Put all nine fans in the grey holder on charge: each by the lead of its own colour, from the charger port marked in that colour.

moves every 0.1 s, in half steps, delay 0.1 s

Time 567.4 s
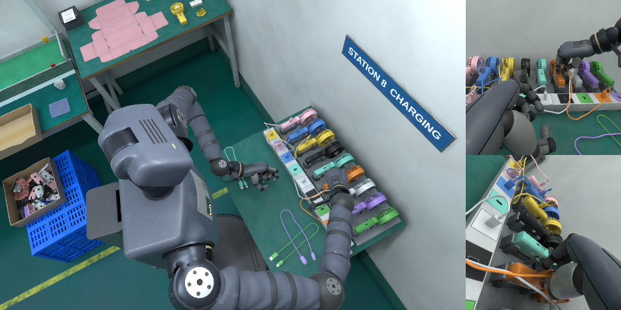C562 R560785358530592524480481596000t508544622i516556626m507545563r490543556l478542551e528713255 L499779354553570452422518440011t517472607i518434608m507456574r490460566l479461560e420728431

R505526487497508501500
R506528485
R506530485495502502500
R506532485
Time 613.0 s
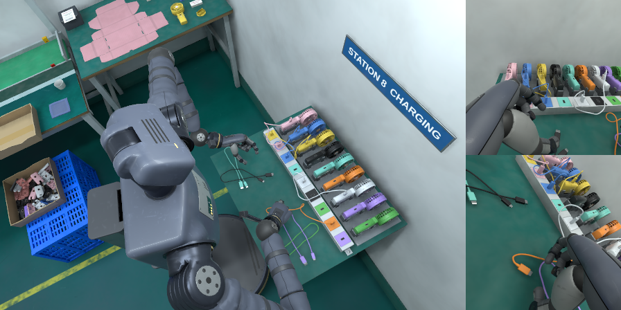C562 R501797328498600501549500587022t516520607i517570608m506544574r490540566l478539560e513728230 L480770384553570452422518440028t515485624i515427626m507456574r490460566l479461559e407692446

Rt500498500i500499500 Lt500490500i500505500
Rt500498499i501496498m500500498r500500498l501501498 Lt500499500
Rt500501500i500498500m500500501r499500500l501500500 Lt500497499i501508498m500500499r500500499l500500499
R501498503m500500501r500500501 Lt500497500i500501500m499500500r501500500l500500501
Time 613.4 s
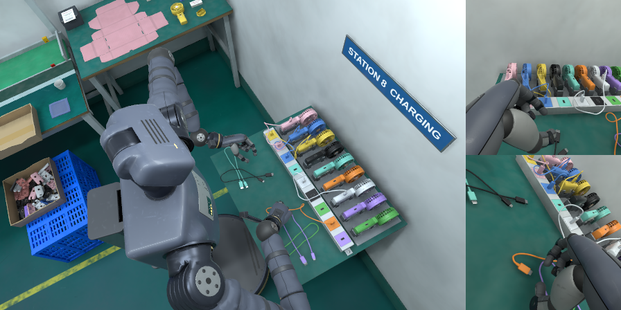C562 R501797327498600501549500587016t517524606i517566607m506544573r490540565l479539559e513728230 L480770384553570452422518440014t515475625i515436626m507456574r490460566l479461559e407692446

Rt501504500r500500501l500500501 Lt500495500i500499500r501500500l500500501
R500500500t500501500i500498500 Lt500496500m500500501r500500501
Rt500503499i501496499m500500498r500500498l500500499 Lt500497499i500503499m500501500r499500500l500500499
Rt500500499i500499500m499500500r500501500l501500500 Lt500499500i500499500l501500500
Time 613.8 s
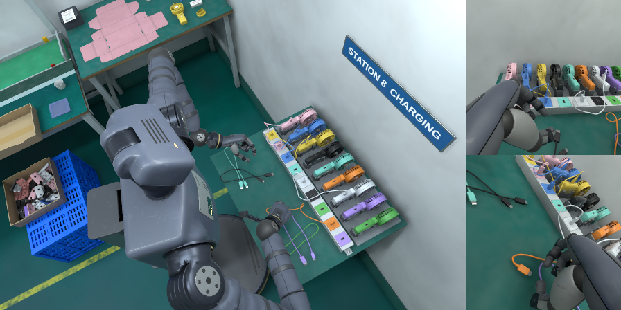C562 R501796328498600501549500587011t517528606i518564608m507544574r490540566l479539560e513728230 L480770384553570452422518440009t515471624i516437625m506456574r491460566l478461560e407692446

R496510505499502497500t500501500i500502500m500500501r500500501l500500501 Lt500497499i500503499m500500499r500500499l501500499
R491526511499504497500m500500501r500500501l500500501 Lt501493498i501506498m500500497r500500497l500499498
R488536514499504497500 Lt501491498i501508498l501500497
R490536513499504497500 Lm500500497r500500497l501500497
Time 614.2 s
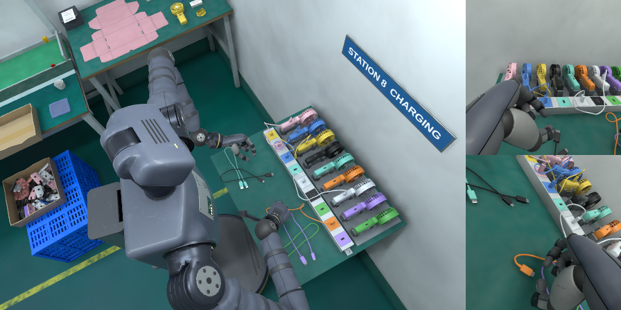C562 R500799329499600500550500586010t517529606i518564608m506544574r490540566l479539560e511730232 L480770384553570452422518440003t515467623i516441624m506456573r490460565l479461559e407692446

R492530510 Lt499506502i499493502m500500502r500500502l500500502
R496522505 Lr500500502l500500502
R499514502 Lr500500502
R500506500 Lm500500501r500500501l500500501
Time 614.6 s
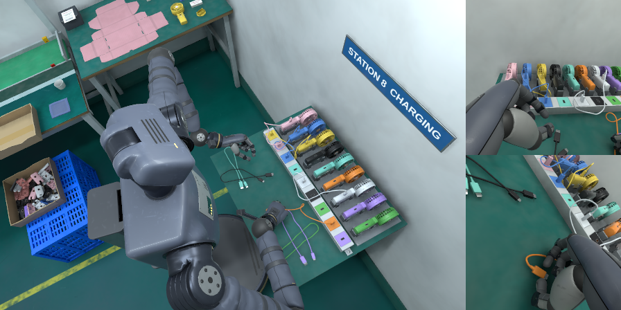C562 R499806331500600500552500586010t517529606i518565608m506544574r490540566l479539560e508735235 L480770384553570452422518440004t515467624i516440625m506457573r490460565l479461558e407692446

hold
hold
hold
Rt500505500i500495500
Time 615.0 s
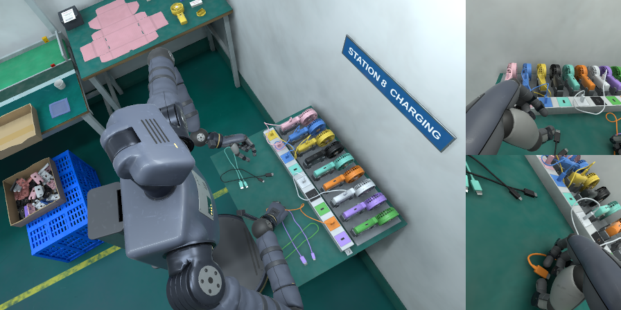C562 R499807331500600500552500586010t517529606i518565608m506544574r490540566l479539560e508735235 L480770384553570452422518440007t515469624i516438625m506457574r490460566l479461559e407692446

hold
Ri500495500
Ri500495500
Rt500501500i500495500
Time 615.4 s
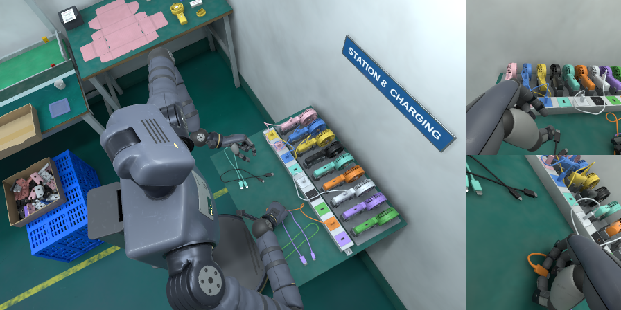C562 R499807331500600500552500586003t517534606i518560608m506543574r490540566l479539560e508735235 L480770384553570452422518440007t515469624i516438625m506457574r490460566l479461559e407692446

Rt500499499i500498499
Rt501503498i501496498m500500498r500500498l500500498
Rt501506497i501494496m500500497r500500497
Ri501494497m500500497r500500497l501500497
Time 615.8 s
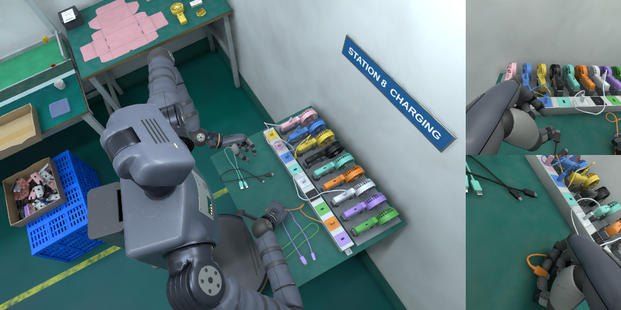C562 R499807331500600500552500586002t517533606i518558608m506543574r490540566l479539559e508735235 L480770384553570452422518440007t515469624i516438625m506457574r490460566l479461559e407692446

Ri501494497m500500497r500500497
Rm500500497r500500497l501501497
Rm500500497r500500497
Rm500500497r500500497l500500498
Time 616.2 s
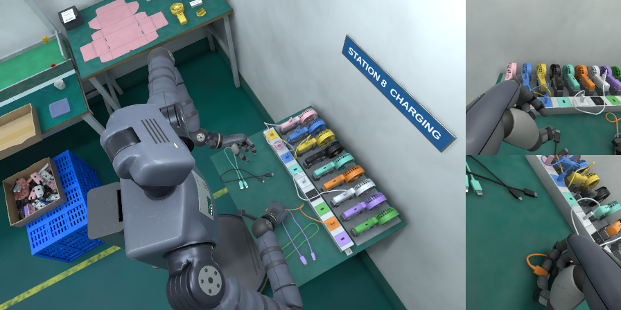C562 R499807331500600500552500586001t518534606i519557607m506544569r490540562l479539556e508735235 L480770384553570452422518440007t515469624i516438625m506457574r490460566l479461559e407692446

R500496500t501508496i502492496m500500497r500500497l500500498e507494503 L500500494503500497500
R500482500t502513494i503488493m500500497r500501498 L502500479514502486500
R503470499499500502500t502514493i503486492l500501498 L504500465524504480500
R503466497500498511500t502515492i503486492m500501498r499501499 L503500462527502477500e505566483
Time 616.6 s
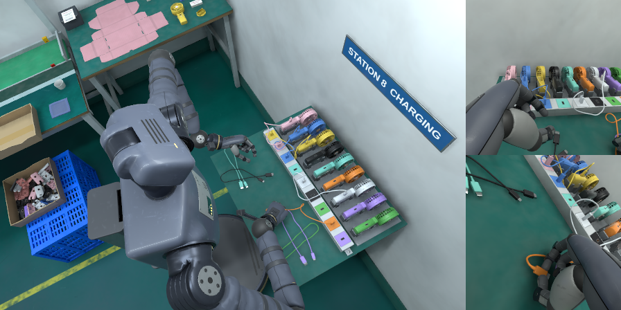C562 R499805331501600500552500586000t518535605i519556607m507544565r491540558l479540553e509734235 L480770382555570455422524442007t515469624i516438625m506457574r490460566l479461559e407695445

R503466497501494518500r499501498 L504500465530502476500
R505470498501492524500m500501499l500501499 L503498467531502474500
R507476499501492529500t502516490m500501499r500501499 L501500466530502476500
R505480498503492529500 L501500466530500476500
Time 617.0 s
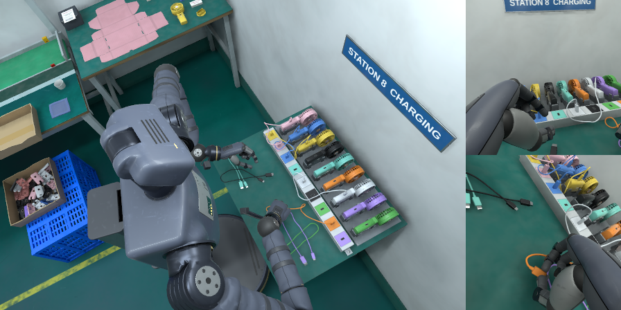C562 R499798330489599500548506587000t518534607i519555607m507545563r490542557l478541552e514728233 L481770374567567469428550451007t515469624i516438625m506457574r490460566l479461559e407709440

R506482496503494529500 L501500468530500476500
R506482496505494530500 L501498468529500477500
R504482495507494531500e529452499 L501498466529500477500
R506482496507496529500e528452501 L501500466531498478500
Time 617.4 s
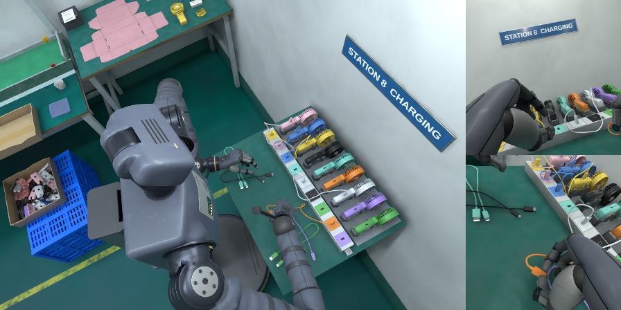C562 R499794330467594501541513590001t518534607i519555607m507545563r490542556l478541551e520719232 L482770368579559483439571466007t515469624i516438625m506457574r490460566l479461559e407721434

R506482496510496528500 L501500466531498478500
R504484495514494528500 L502498464532498481500
R506482496519496523500 L501498461534498482500
R506482496524496516500 L501500461533496483500
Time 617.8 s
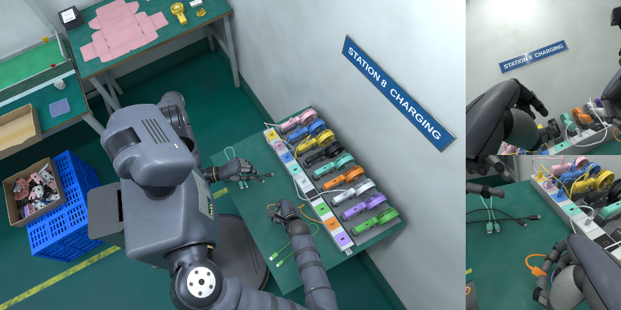C562 R500790329448585506534514593001t518534607i519555607m507545563r490542556l478541551e525709232 L483769361588548498452586484007t515469624i516438625m506457574r490460566l479461559e407731426

R504482495528496512500t501517489i502488493r500501499 L501500457532496485500
R503484493528496505500 L502498453535496489500
R501486492529494499500 L501496451536496491500
R502488494530494495500t502517490i502486492 L503498447536498498500e508528466
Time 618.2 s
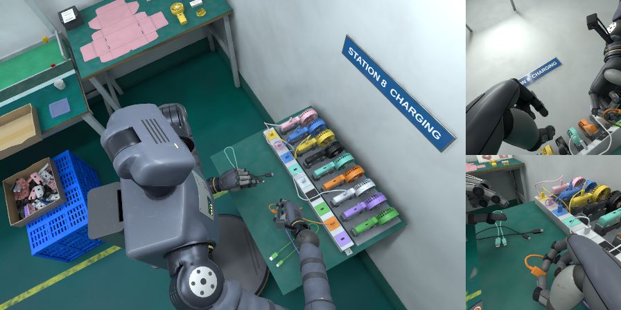C562 R501786329440578520531499595001t518535607i520555607m507545563r490543556l478542551e520714224 L483768352592537512462592507007t515469624i516438625m506457574r490460566l479461559e408740418

R502490496530494491500 L503500445537498505500e508526466
R501492498527494487500 L506500444537498509500
R502492496525492487500 L509500441535502515500
R500492496526492485500 L515502443531504519500
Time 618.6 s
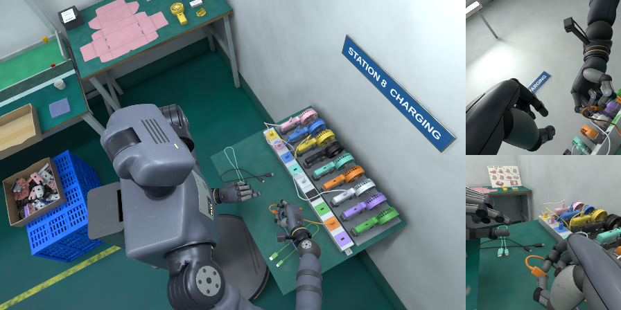C562 R502783328444575534526477594001t517534608i519554607m507545563r490543556l478542551e509724218 L484768340591534524460586531007t515469624i516438625m506457574r490460566l479461559e409746410

R497492497526492485500 L521504450526506520500
R495492496523492486500 L529510467514504512500
R494492498520494489500 L531512483504502506500
R496496498511496494500 L520508493
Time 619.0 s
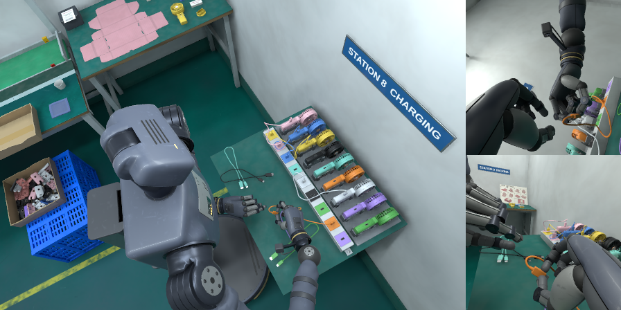C562 R502781328450574545517457589001t517534608i519554607m507545563r490543556l478542551e501730215 L489769330587540528451573547007t515469624i516438625m506457574r490460566l479461559e409750403

hold
hold
hold
hold
R499500502488492502500
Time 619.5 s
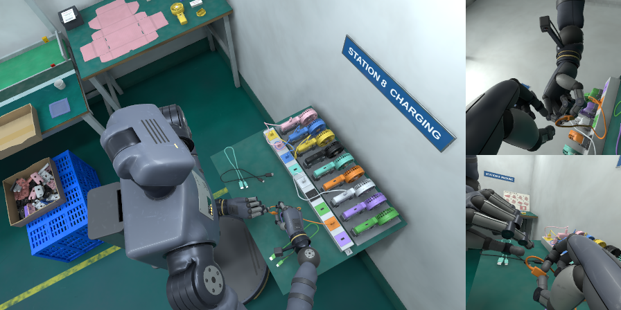C562 R501781327451573548514452587001t517534608i519554607m507545563r490543556l478542551e499732214 L491770329587541528451573548007t515469624i516438625m506457574r490460566l479461559e411750402

R498500504478482502500e555468523
R500500504475480503500 L499502502
R503500503474480504500
R501500503473480502500 L498500499
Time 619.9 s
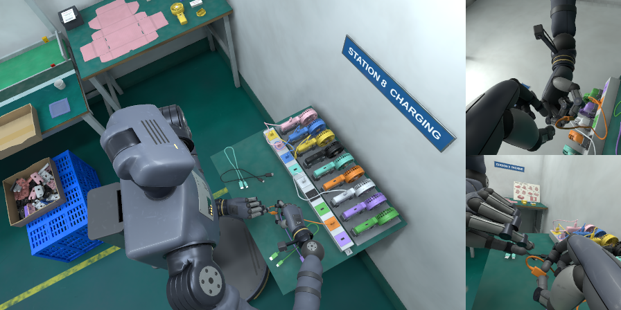C562 R501781327446577533506464593001t517534608i519554607m507545563r490543556l478542551e507727218 L491771329587541528451573548007t515469624i516438625m506457574r490460566l479461559e411750402

R499500502473480502500 L496500498
R499500502473480502500
R501500503473480502500
R501500503475480503500e537474552 L500502500
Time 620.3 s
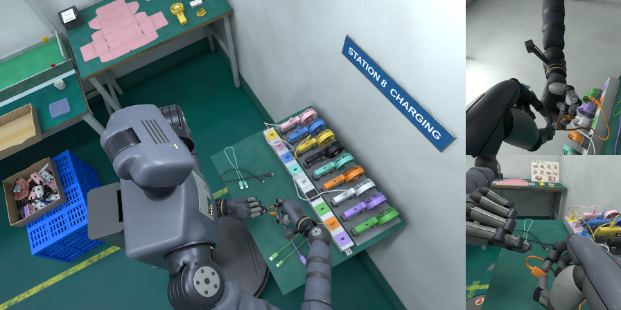C562 R501781327441580508492483598001t517534608i519554607m507545563r490543556l478542551e517721227 L491771329587541528451573548007t515469624i516438625m506457574r490460566l479461559e410750402

R498500504474480504500
R498500504472480504500
R499502502475480503500 L499502497
R501500503487488501500 L505510489
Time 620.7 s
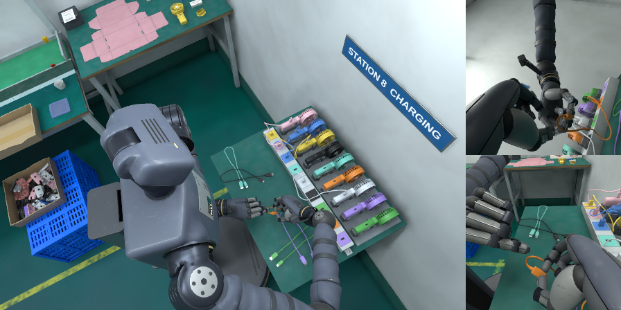C562 R501781327439578483477503597001t517534608i519554607m507545563r490543556l478542551e524716239 L491771329587541528451573548007t515469624i516438625m506457574r490460566l479461559e410750402

L512520481
L522524483
L526524489
L525520497
